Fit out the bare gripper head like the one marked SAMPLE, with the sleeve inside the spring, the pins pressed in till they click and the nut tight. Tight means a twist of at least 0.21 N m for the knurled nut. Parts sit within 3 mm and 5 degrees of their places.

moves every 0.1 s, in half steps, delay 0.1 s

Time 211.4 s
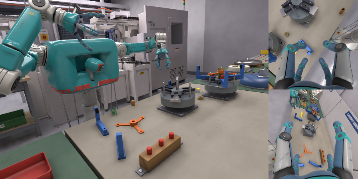C515 R462487421585547523518515403126t500427623i572500623m500572623r428500623e389518373 L546540502499589455410480461059t500541623i531500623m500469623r469500623e530506597

L515538496527494488500t500493500e522412457
L515530505523494488500t500493498i485500496m500515496r515500496e520476470
L515528507520496489500t500496500i499500500m500501500r501500500
L514532508521496488500t500491497i489500496m500511496r511500496
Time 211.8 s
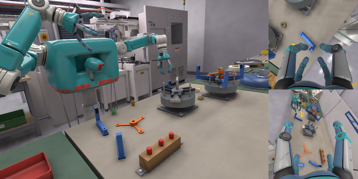C515 R462487420585547523518515403126t500427623i572500623m500572623r428500623e389518373 L550548502508595471411494455045t500531623i527500623m500473623r473500623e535491589

L516534509522496486500t500499500i506500501m500494501r494500501
L512532508518496489500t500501501i505500501m500495501r495500501
L506524505510496493500
L503514503503498497500
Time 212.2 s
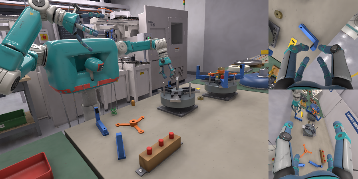C515 R462487420585547523518515403126t500427623i572500623m500572623r428500623e389518373 L554556504518597487412510453040t500528623i526500622m500474622r474500622e540501584

hold
hold
hold
hold
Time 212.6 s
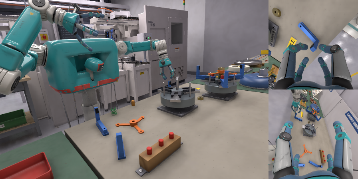C515 R462487421585547523518515403126t500427623i572500623m500572623r428500623e389518373 L554557504519597488413511452043t500529623i528500623m500472623r472500623e541503583

hold
L499494502
hold
hold
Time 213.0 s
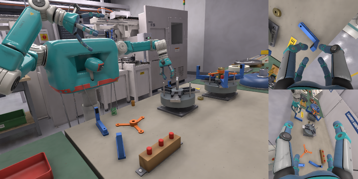C515 R462487421585547523518515403126t500427623i572500623m500572623r428500623e389518373 L554557504519597488413511452043t500529623i528500623m500472623r472500623e540503583

hold
L498512499t500494500i496500500m500504500r504500500
L500524496
L502532495t500494500i496500500m500504500r504500500
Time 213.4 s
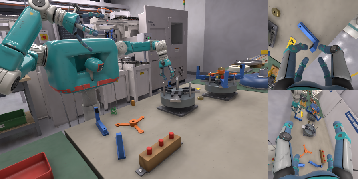C515 R462487421585547523518515403126t500427623i572500623m500572623r428500623e389518373 L554559504519597488413511452039t500526623i527500623m500473623r473500623e541504583

L505532498501502498500t500494500i496500500m500504500r504500500
L504526500t500495500i496500500m500504500r504500500
L503516499500500500500t500494500i496500500m500504500r504500500
L501506498t500494500i495500500m500505500r505500500
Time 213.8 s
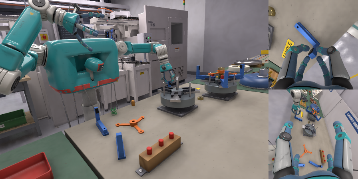C515 R462487421585547523518515403126t500427623i572500623m500572623r428500623e389518373 L555565503519597488412512453029t500519623i523500623m500477623r477500623e541509582

Lt500495500i495500500m500505500r505500500
Lt500494500i495500500m500505500r505500500
Lt500494500i495500500m500505500r505500500
Lt500494500i495500500m500505500r505500500
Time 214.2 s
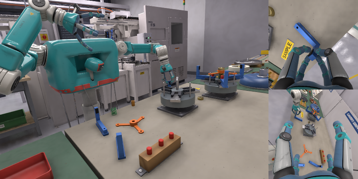C515 R462487421585547523518515403126t500427623i572500623m500572623r428500623e389518373 L555566503519597488413511453016t500512624i517500623m500483623r483500623e541510581

L499496502t500499499i495500500m500501500r505500500
Lt500498499i499500500m500502500r501500500
Lt500489494i488500493m500514493r512500493
Lt500481489i477500485m500525485r523500485
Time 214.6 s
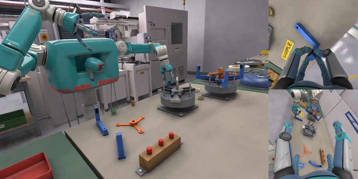C515 R462487421585547523518515403126t500427623i572500623m500572623r428500623e389518373 L555566503519597488413511453014t500511624i515500624m500484624r485500624e541509582

Lt500477484i470500478m500532477r530500478
hold
L498488499
L496478498
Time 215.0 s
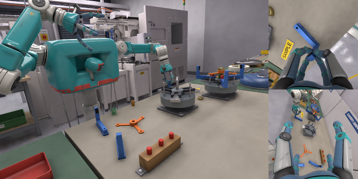C515 R462487421585547523518515403126t500427623i572500623m500572623r428500623e389518373 L555566503519597488412511453010t500509623i513500623m500485623r487500622e541509582

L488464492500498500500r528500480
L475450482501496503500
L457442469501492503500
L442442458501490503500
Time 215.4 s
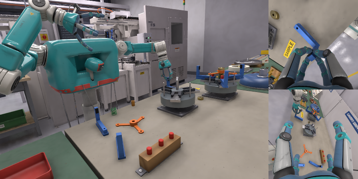C515 R462487421585547523518515403126t500427623i572500623m500572623r428500623e389518373 L551558500518598489414511451010t500509623i513500623m500485623r487500622e543508579

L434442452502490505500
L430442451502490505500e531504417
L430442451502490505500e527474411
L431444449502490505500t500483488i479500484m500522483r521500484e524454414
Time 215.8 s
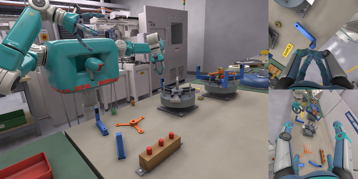C515 R462487421585547522518515403126t500427623i572500623m500572623r428500623e389518373 L537546490516598492417509444000t500504621i506500619m500494619r494500619e549510564

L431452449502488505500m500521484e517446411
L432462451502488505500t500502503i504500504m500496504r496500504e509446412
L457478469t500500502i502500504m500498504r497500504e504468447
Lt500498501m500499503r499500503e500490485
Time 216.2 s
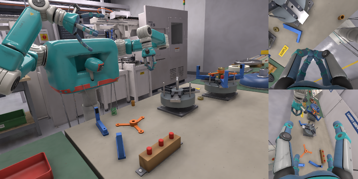C515 R462487420585547523518515403126t500427623i572500623m500572623r428500623e389518373 L523537479513599495422507438001t500506623i508500621m500492621r492500621e552499544

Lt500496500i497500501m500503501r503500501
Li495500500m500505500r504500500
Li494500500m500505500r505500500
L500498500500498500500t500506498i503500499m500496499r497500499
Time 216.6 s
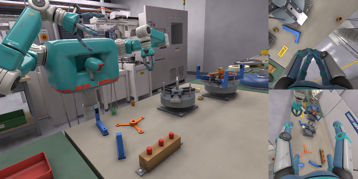C515 R462487421585547523518515403126t500427623i572500623m500572623r428500623e389518373 L522537479513599495422507438000t500506625i509500624m500492624r491500624e552498542

L503500503497494501500t500515500i512500499m500487499r489500499
L507504503494488504500t500517499i518500498m500482499r483500499
L514508504490480507500t500515499
L520512505489472510500i510500500m500490500
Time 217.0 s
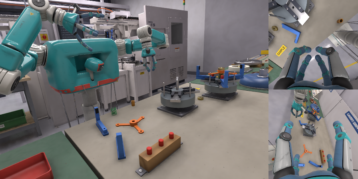C515 R462487420585547523518515403126t500427623i572500623m500572623r428500623e389518373 L523537479512599493425504434021t500518624i516500623m500484623r484500623e552499544

L522516506488470512500
L523516504487468514500r498500500
L523516504487466514500
L522516506487466514500
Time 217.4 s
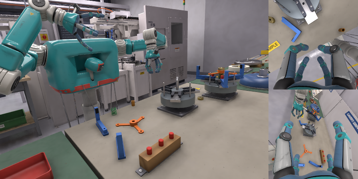C515 R462487420585547523518515403126t500427623i572500623m500572623r428500623e389518373 L528542479504599485445490417039t500526623i526500623m500474623r474500623e552500553

L522516506487468514500
L523516506488468517500
L524516505490468517500
L523518504490468517500
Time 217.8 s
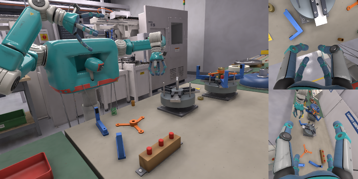C515 R462487420585547523518515403126t500427623i572500623m500572623r428500623e389518373 L533545480498597478466478409039t500526623i526500623m500474623r474500623e550501562

L522518506490468517500
L523516506492468518500
L522516506494470519500
L522516506494470519500
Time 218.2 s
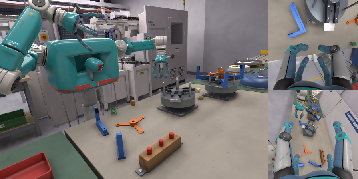C515 R462487421585547523518515403126t500427623i572500623m500572623r428500623e389518373 L538549481491595469492469405039t500526623i526500623m500474623r474500623e547502569

L522516506493468521500
L522516506493470521500
L524518505494470522500
L524518505494470522500
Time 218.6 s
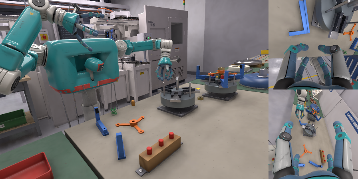C515 R462487421585547523518515403126t500427623i572500623m500572623r428500623e389518373 L543554481483591461523465409039t500526623i526500623m500474623r474500623e545502574

L523516504494470523500
L522516506495472524500
L522516506497472525500
L522518506497472525500
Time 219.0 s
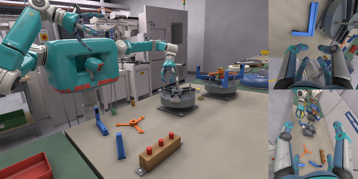C515 R462487421585547523518515403126t500427623i572500623m500572623r428500623e389518373 L548558482478586454546468417039t500526623i526500623m500474623r474500623e544504577

L523518504497472525500
L522516506497472525500
L522516506499474526500
L523516504499476526500
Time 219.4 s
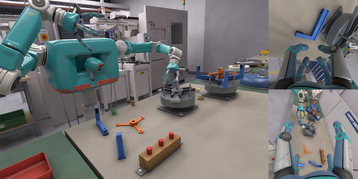C515 R462487420585547523518515403126t500427623i572500623m500572623r428500623e389518373 L553562482472580447568478430039t500526623i526500623m500474623r474500623e543507578

L523518504498476528500
L520520505499476526500
L515528505501480522500
L512530503501486516500
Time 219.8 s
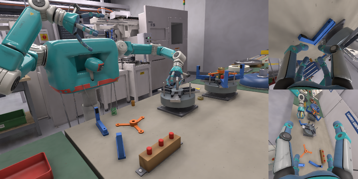C515 R462487421585547523518515403126t500427623i572500623m500572623r428500623e389518373 L558567483466573440584495446039t500526623i526500623m500474623r474500623e543512577

L505526502
L501518503499498502500
L499508502
hold
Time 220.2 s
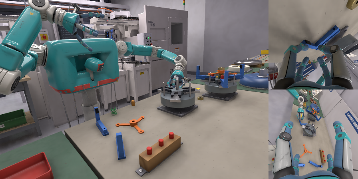C515 R462487420585547523518515403126t500427623i572500623m500572623r428500623e389518373 L559573483464571439587500450039t500526623i526500623m500474623r474500623e543516577

hold
Li494500501
Li492500499
Li488500495
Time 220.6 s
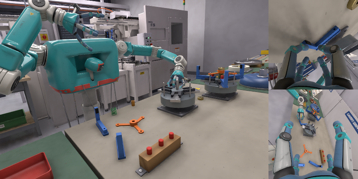C515 R462487420585547523518515403126t500427623i572500623m500572623r428500623e389518373 L559573483465571439587500450039t500526623i524500624m500474623r474500623e543517577

Li488500495
Li488500494
Li489500494
Li489500493
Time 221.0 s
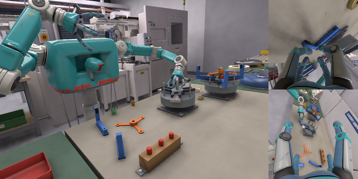C515 R462487420585547523518515403126t500427623i572500623m500572623r428500623e389518373 L559573483465571439587500450039t500526623i512500619m500474623r474500623e543517577

Li490500493
Li490500492
Li491500492
Li491500491
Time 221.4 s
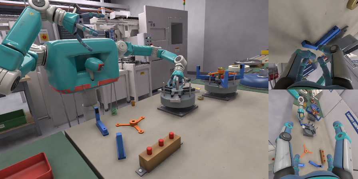C515 R462487420585547523518515403126t500427623i572500623m500572623r428500623e389518373 L559573483465571439587500450039t500526623i498500609m500474623r474500623e543516577

Li492500491
L497500501i491500488
L497506501i491500488
L497514503i492500487
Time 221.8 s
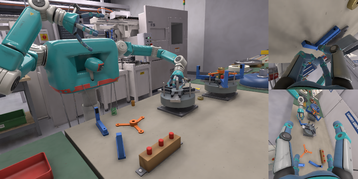C515 R462487420585547523518515403126t500427623i572500623m500572623r428500623e389518373 L559573483465571439587500450039t500526623i488500598m500474623r474500623e543517577

L498520504i495500489
L497524503i497500491
L497524503i499500493
L498522504i500500494
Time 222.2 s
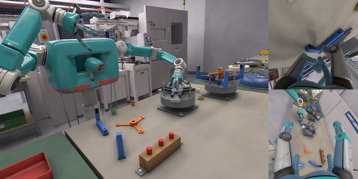C515 R462487420585547523518515403126t500427623i572500623m500572623r428500623e389518373 L559578484464571439586500450039t500526623i482500585m500474623r474500623e543519576

L499516502i501500495
L497512501
hold
L500500500
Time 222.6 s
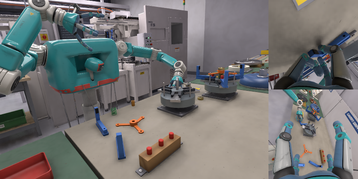C515 R462487420585547523518515403126t500427623i572500623m500572623r428500623e389518373 L559582484464571439587500450039t500526623i483500580m500474623r474500623e542522576

hold
hold
Lt500492500m500508500r503500500
Lt500487500m500509500
Lm500511498
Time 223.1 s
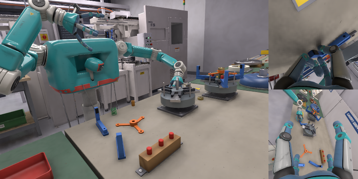C515 R462487420585547523518515403126t500427623i572500623m500572623r428500623e389518373 L559582484464571439587500450037t500525623i483500579m500475623r474500623e542522576

Lm500513496
Lm500513495
Lt500497500m500512496
Lt500496500m500512495
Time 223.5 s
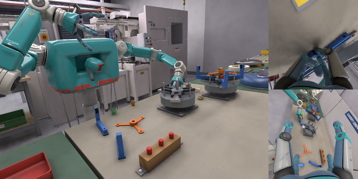C515 R462487420585547523518515403126t500427623i572500623m500572623r428500623e389518373 L559582484465571439587500450015t500514623i483500579m500486621r477500623e542522576

Lt500495499m500513493
Lt500493498
Lt500492496
Lt500492495
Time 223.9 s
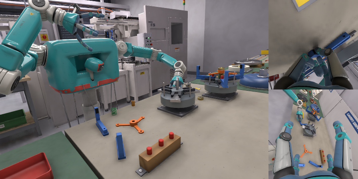C515 R462487421585547523518515403126t500427623i572500623m500572623r428500623e389518373 L559582484465571439587500450013t500514625i483500579m500488622r477500623e542522576

Lt500491493
L497496501
L499490502
L499480502
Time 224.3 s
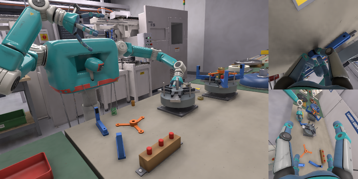C515 R462487420585547523518515403126t500427623i572500623m500572623r428500623e389518373 L559582484465571439587500450013t500515623i483500579m500488621r477500623e542522576

L499464502501500498500
L499454502504500495500
L498456505511500490500
L496464509518502484500
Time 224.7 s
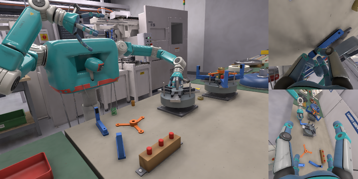C515 R462487420585547523518515403126t500427623i572500623m500572623r428500623e389518373 L559575484467573441587499450013t500515623i483500579m500488621r477500623e543517577

L495472511523504478500
L494480513525504474500
L492484512527504475500
L492486512529504476500
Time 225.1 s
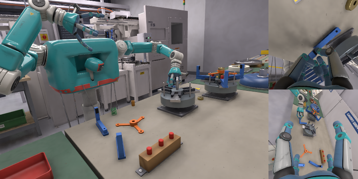C515 R462487420585547523518515403126t500427623i572500623m500572623r428500623e389518373 L558570487479587456585493447013t500515623i483500579m500488621r477500623e544507577

L495486511530504474500
L495486511530506474500
L492486512529506476500
L492488512529504476500
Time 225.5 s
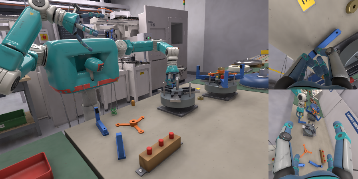C515 R462487420585547523518515403126t500427623i572500623m500572623r428500623e389518373 L557568490496597477581489442013t500515623i483500579m500489621r477500623e546504573

L494488513529504476500
L494486513529506476500
L492486512531506477500
L492488512531504477500
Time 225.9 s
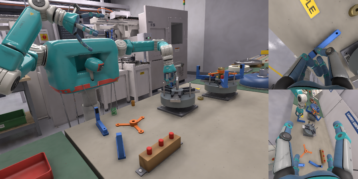C515 R462487420585547523518515403126t500427623i572500623m500572623r428500623e389518373 L557566493512599496577488437013t500515623i483500579m500489621r477500623e548504567

L493488510531504477500
L493488510531506477500
L492488512532504477500e510506450
L492488512531504479500e509496451
